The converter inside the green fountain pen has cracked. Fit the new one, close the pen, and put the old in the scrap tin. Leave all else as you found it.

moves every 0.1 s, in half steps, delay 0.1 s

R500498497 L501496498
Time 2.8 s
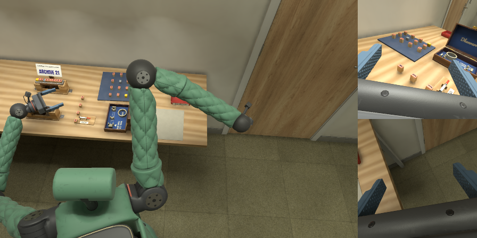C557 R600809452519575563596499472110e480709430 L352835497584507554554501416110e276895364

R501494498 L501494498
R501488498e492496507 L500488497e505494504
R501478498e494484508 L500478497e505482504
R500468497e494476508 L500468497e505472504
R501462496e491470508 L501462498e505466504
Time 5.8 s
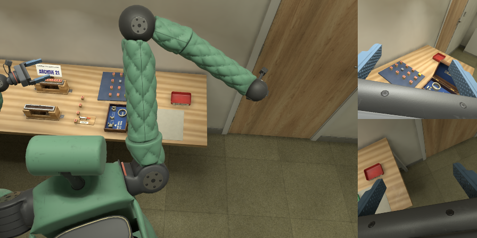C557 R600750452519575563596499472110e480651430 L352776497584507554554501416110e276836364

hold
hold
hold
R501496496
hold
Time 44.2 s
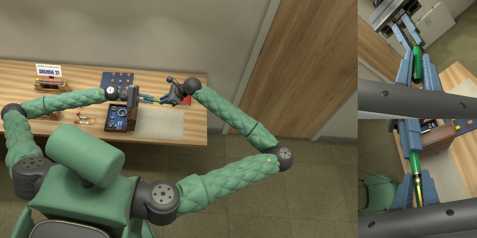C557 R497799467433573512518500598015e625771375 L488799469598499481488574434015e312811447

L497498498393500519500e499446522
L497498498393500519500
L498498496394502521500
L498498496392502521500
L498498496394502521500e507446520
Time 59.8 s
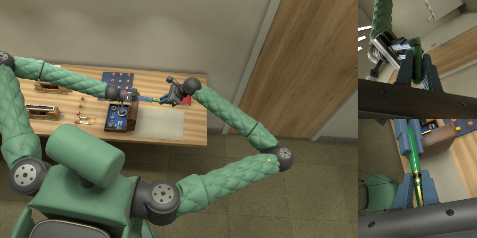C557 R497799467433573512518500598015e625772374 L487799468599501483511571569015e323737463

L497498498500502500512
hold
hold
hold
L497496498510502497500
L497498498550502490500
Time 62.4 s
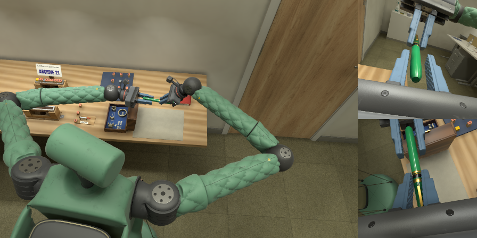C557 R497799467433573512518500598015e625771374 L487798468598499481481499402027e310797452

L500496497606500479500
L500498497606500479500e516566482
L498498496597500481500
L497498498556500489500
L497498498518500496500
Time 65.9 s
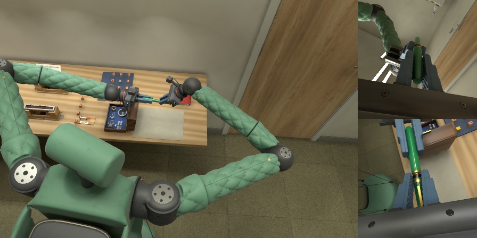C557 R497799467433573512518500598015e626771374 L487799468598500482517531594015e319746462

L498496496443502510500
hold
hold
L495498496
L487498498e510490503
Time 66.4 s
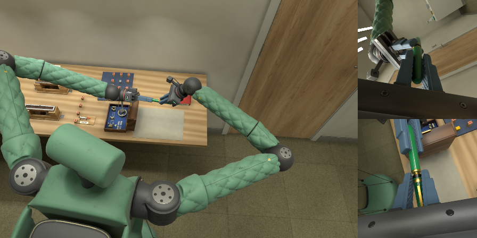C557 R497799467433573512518500598015e625771375 L487799469598500482513571569015e323737463

L474496501e494488495
L449496504e466504482
L428496509e440520470
L420498513502500501500e434520465
L429502514509500504500e448512469
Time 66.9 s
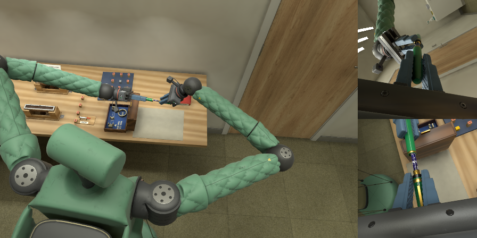C557 R497799467433573512518500598015e625771375 L477799470598500482513571569015e313737458

L456516519532502511500e479492484
L484526525554506521500e516458502
L496534532576512532500e544418511
L498538536586520539500
L500538537589530542500
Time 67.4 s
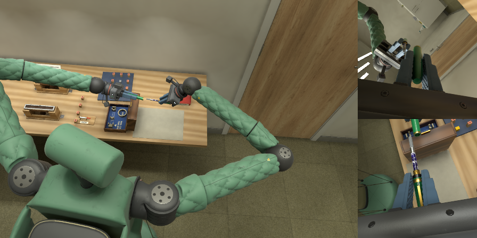C557 R497799467433573512518500598015e626771374 L466805477596522481508540591015e308730453

L501542538589538542500
L508548536582546541500
L518554533576550542500e652414524
L534564531570558543500e660450533
L547574528563564542500e671476536
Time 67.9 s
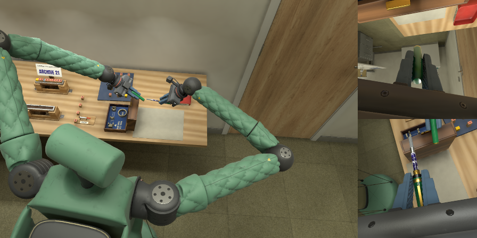C557 R497799467433573512518500598015e625771374 L468818488571569486543472586015e339699456

L562584524556570545500e683504540
L573592522550576547500e685538544
L582596521543580550500e668580549
L580596520536582549500e640622553
L564582518524570541500e596638549
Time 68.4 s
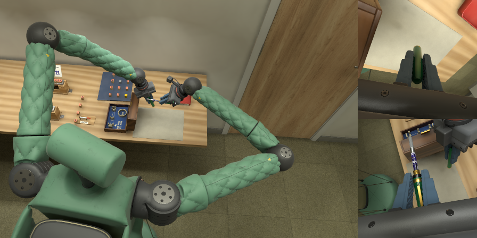C557 R497799467433573512518500598015e625771375 L486842495527596494595474518015e384701466

L546566512515556534500e563638542
L522548507507532520500e530612530
L508540499501514508500e508594523
L501532496e490584520
L498528496e495564514
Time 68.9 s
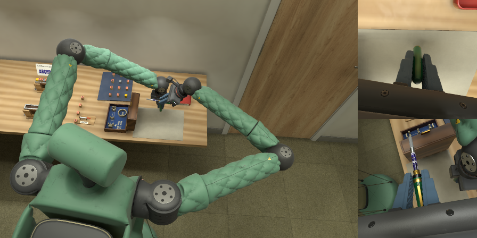C557 R497799467433573512518500598015e625771375 L497859499500600500596500473015e397728474

L498520496e507542508
L500508497e509528504
L500502497
hold
hold
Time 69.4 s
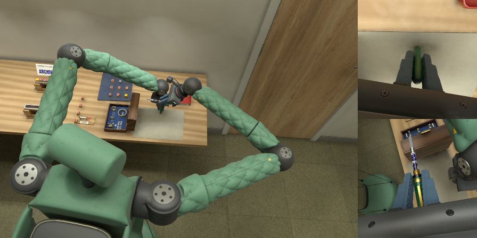C557 R497799467433573512518500598015e625771375 L497863499500600500596500473015e396734476

L498498499500500500500
hold
L497498498
hold
L497498498500500500517
hold
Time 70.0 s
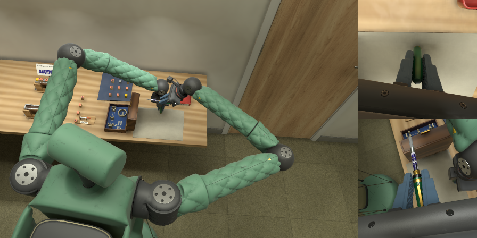C557 R497799467433573512518500598015e625771375 L497863499500600500596500473015e395734476

hold
hold
hold
hold
L498494499
L497486498
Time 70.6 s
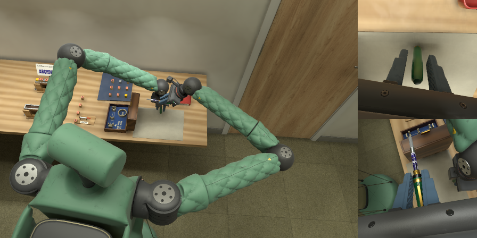C557 R497799467433573512518500598015e625771375 L497864499500600500596500473032e395735476

L497472498501500498500
L498446499
L496422499501502498500
L488416499502508497500
L476428499506518492500
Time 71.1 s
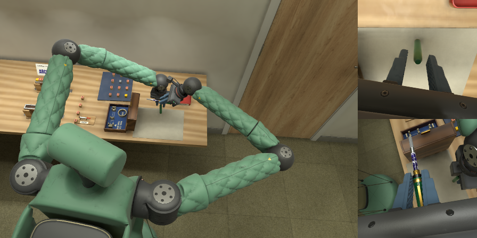C557 R497799467433573512518500598015e625771375 L497851499501600501596499472032e392728475

L451432506512536484500
L428434513517552478500e382480491
L411436518524560475500e362488484
L407434517528562476500e352496477
L418434506531562478500e360502470
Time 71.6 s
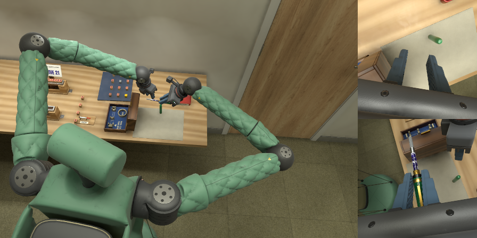C557 R497799467433573512518500598015e625771375 L480833503522597512574492434032e363717471

L436432492536562479500e374504465
L456432472542560481500e395502463
L476432452545558484500e414498465
L497432430546556485500e437498470
L513432412550552487500e451504478
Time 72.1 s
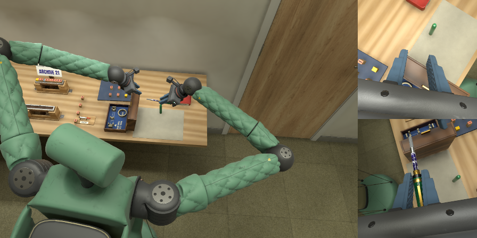C557 R497799467433573512518500598015e626771374 L467814496549583527526515405032e329714460

L526430399554550488500e462518487
L534432395556548489500e475530496
L531442408550538493500e489530504
L527456430542530494500e498526509
L526480462526520495500e509524514
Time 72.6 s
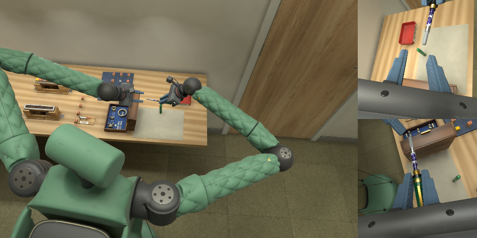C557 R497799467433573512518500598015e626771374 L474797470570562537490559420032e318718456

L526502489512508497500e522524521
L526514505504502498500
L523514510
L514510508
L505504504500500500468
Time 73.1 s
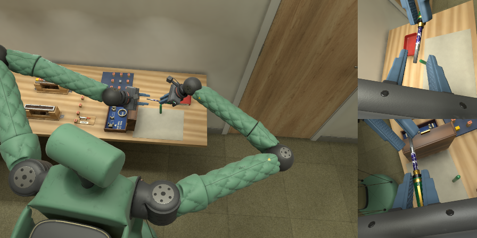C557 R497799467433573512518500598015e625771375 L482799469573557538486567427032e323724460

hold
hold
hold
hold
hold
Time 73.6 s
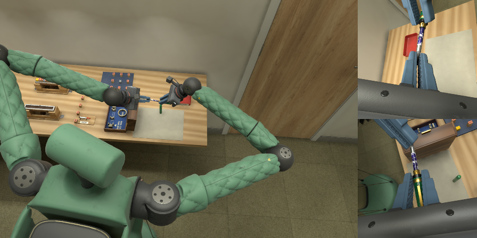C557 R497799467433573512518500598015e625771375 L482799470573557538486567427004e324725461

hold
hold
L494498495
L488498496
L478500499
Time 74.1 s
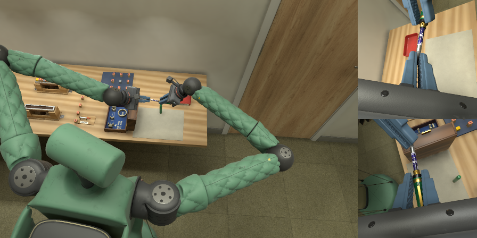C557 R497799467433573512518500598015e625771375 L482799470573557538487567427004e324725461

L469500502e477496488
L466498502e476492485
L471498506e480496487
L484508518496498502500e497498498
L499520532489498502500e517496508
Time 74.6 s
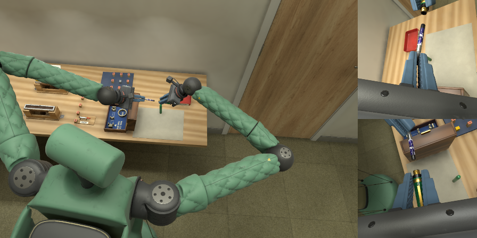C557 R497799467433573512518500598015e625771374 L475800472573557538486566426004e317724457

L516538549483496502500e540490520
L526550562476494505500e562480527
L530554570474494505500e581470529
L532556574474492505500e598458529
L537554570475492506500e610464530
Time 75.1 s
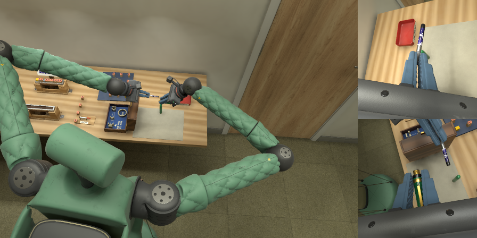C557 R497799467433573512518500598015e625771374 L481813488569567528487549414004e328720461

L546556569474492508500e622470531
L553550562477492508500e615500534
L560546557478492506500e586552539
L569550554478492506500e576594545
L582552557477490508500e584614545
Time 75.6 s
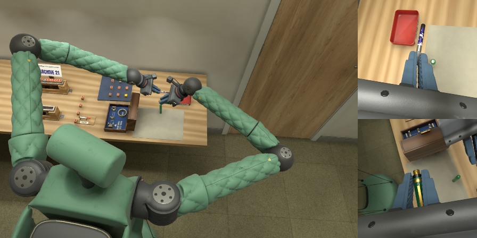C557 R497799467433573512518500598015e625771375 L497828507562576516491527404004e354718469

L595554557476490509500e599626542
L601556556476490509500e613626533
L592554551477490508500e612618521
L573548542482492507500e600600510
L545540526489494504500e575578504
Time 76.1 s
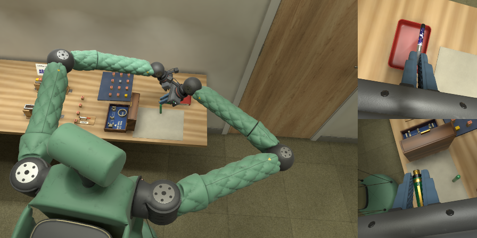C557 R497799467433573512518500598015e625771375 L523844523555584502498504400004e380746478

L519536512e549560502
L502528504
L497516498
L497506498
hold
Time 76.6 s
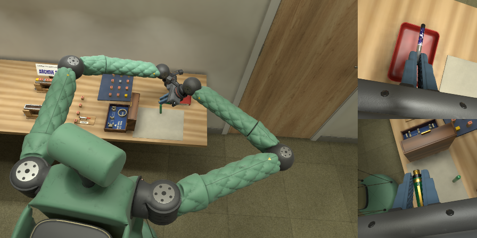C557 R497799467433573512518500598015e625770375 L527852526554584501500500400004e390755479

hold
L500496497
hold
hold
hold
L494494498
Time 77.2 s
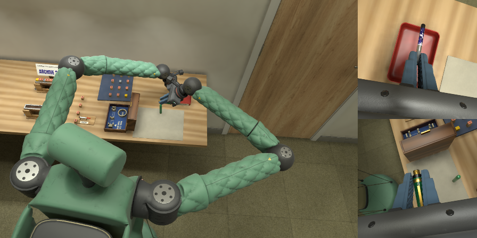C557 R497799467433573512518500598015e625771375 L528853526553585501500500400004e390756479

hold
hold
L498498499
L498502499
L497510498
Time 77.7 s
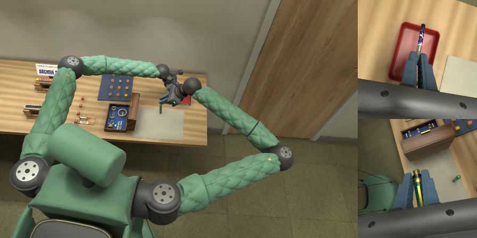C557 R497799467433573512518500598015e625770375 L527853526553585501500500400004e390756479

L494528498
L492542497
L492550497
L492548497
L492540497
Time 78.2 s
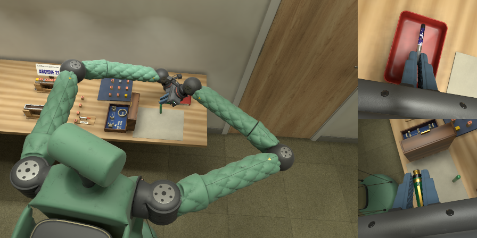C557 R497799467433573512518500598015e625771375 L526863526553585500500500400004e390762479

L494530498
L496516499
L497506498500500500517
hold
hold
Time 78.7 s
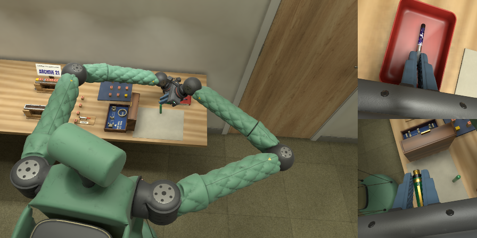C557 R497799467433573512518500598015e625770375 L525870526554584500500500400012e390767478

L498496499
hold
hold
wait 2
L496486499
L493472500
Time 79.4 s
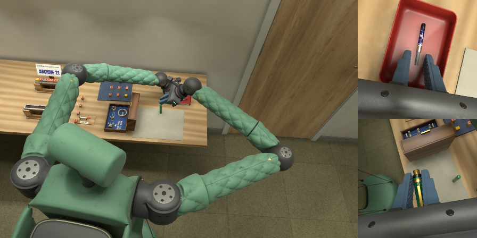C557 R497799467433573512518500598015e625771375 L525870526553585500500500400021e391767478

L487450498500498500500
L479436494497496500500e493466502
L461434488491486506500e484450501
L442448481485472514507
L422450474477456520500
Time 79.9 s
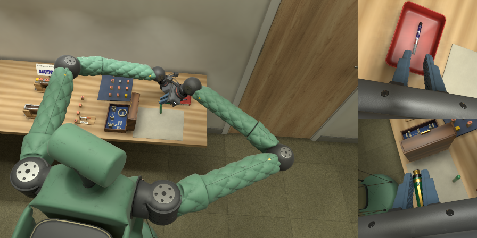C557 R497799467433573512518500598015e625771375 L518856525551586501509495401021e385756479

L405450466474444525500
L394440465474436528500
L394432465478434529500e476406479
L392426464481432528500e459434482
L390426463483430530500e443454482
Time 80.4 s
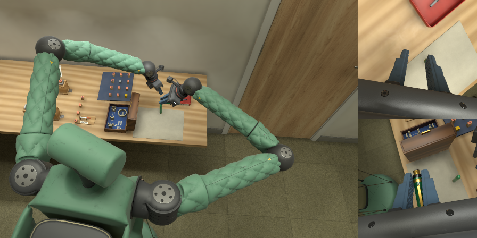C557 R497799467433573512518500598015e625771375 L492841516528596503563484424028e377724474

L389432464486428529500e442468484
L392442464491428528500e442484487
L390456463496428529500e444494488
L390472463501428528500e452502491
L392490464504428528500e460504493
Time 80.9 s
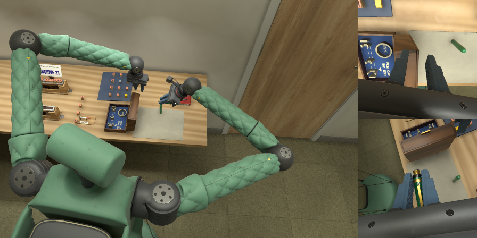C557 R497799467433573512518500598015e625771375 L463826506500600504598501482028e358712468

L392504464507428528500e457520498
L393520462512430527500e452548504
L389536461517430528500e455554506
L388550463520430527500e460562507
L392558464522432527500e463572510
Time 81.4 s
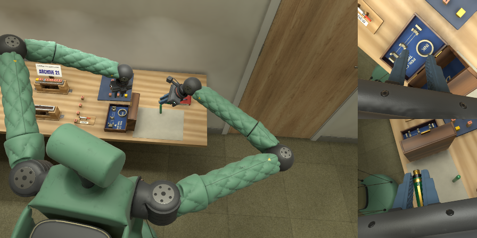C557 R497799467433573512518500598015e625771375 L433831497471596506584522549028e342716465

L395562463528434526500e458588509
L393560462532436527500e452590504
L393552462535438526500e467566500
L396542465536440525500e481536498
L414532468534452521500
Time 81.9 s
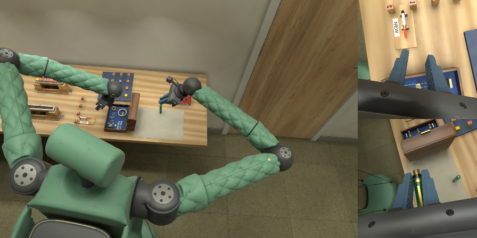C557 R497799467433573512518500598015e626771374 L404847487446584507534515593028e328735465

L434526475528464516500e486538499
L461526486516478509500e489546502
L482530494506490505500e492552504
L494522498e501542506
L498512499e502528504
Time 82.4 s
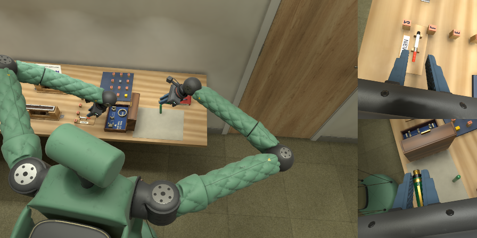C557 R497799467433573512518500598015e626771374 L392856483435576506510500600028e322744464

Le506512505
hold
hold
hold
hold
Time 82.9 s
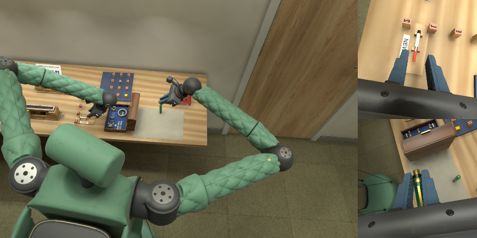C557 R497799467433573512518500598015e626771374 L392857483435576506510500600028e321747464

hold
L498500499
L501500498
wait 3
L494506498
L491514498e499524502
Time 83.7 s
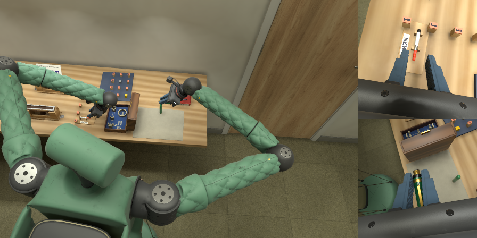C557 R497799467433573512518500598015e626771374 L392857483435576506510500600028e322747464

L490530497e500538503
L488542499e502542504
L487542500e500538503
L487534500
L492522497
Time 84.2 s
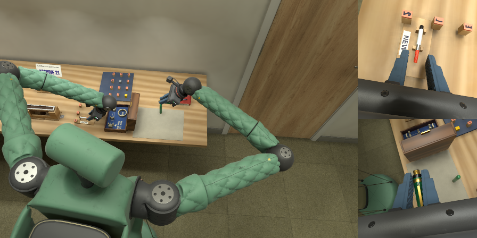C557 R497799467433573512518500598015e626771374 L390866483435576506510500600028e320755464

L497508498
L497502498
hold
hold
L498498499500500500471
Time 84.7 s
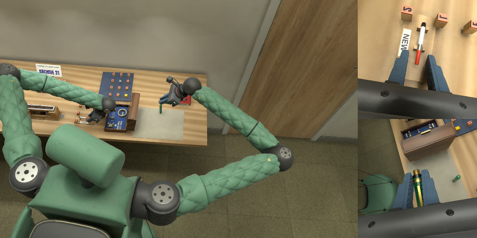C557 R497799467433573512518500598015e626771374 L389869483435576506510500600028e320757464

hold
hold
hold
hold
hold
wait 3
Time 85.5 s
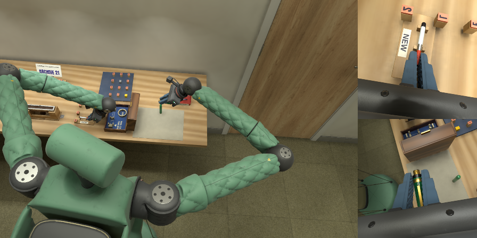C557 R497799467433573512518500598015e626771374 L389869483435576506510500600004e320757464

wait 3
L498488499
L498476499
L500458497498502499500
L505444496495506496500
L522442497487522490500
L539446494476542482500e496464495
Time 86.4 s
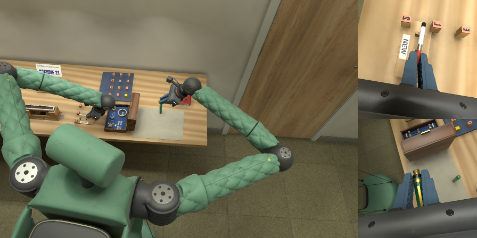C557 R497799467433573512518500598015e626771374 L389861483437577506512502599004e318753462

L557450490469564474500e492466491
L572450491467580470500e486468489
L577448491469588472500e486474489
L578448489476592472500e482478487
L578448489482596474500e482482487
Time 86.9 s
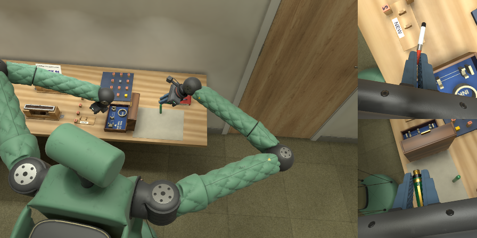C557 R497798467433573512518500598015e626771374 L406847481463592515570517569004e313742459

L578446489491596476500e488482489
L580444490500600477500e488482489
L580444490506600479500e490484490
L580442490514598481500e492490491
L580442490523596482500e492492494
